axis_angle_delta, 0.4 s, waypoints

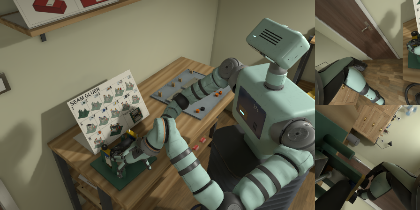R 628 -114 151, 82 -52 -24, 53 85 1, 22, tips 13 15 104, 13 63 105, 5 37 63. L 559 111 292, 0 0 -100, -100 0 0, 81, tips 13 10 103, 18 -89 104, 3 -90 105. Base. Camera 608 659 992, -18 -77 -61, -97 23 0

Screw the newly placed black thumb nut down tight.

right position: -0.2 0.1 -0.1; gripper: 1.4; thumb: 0.0 0.6 0.0; index: 0.0 -0.5 0.0; middle: 0.0 0.0 0.0
left position: 0.0 0.0 0.0
base: 0.0 0.0 0.0
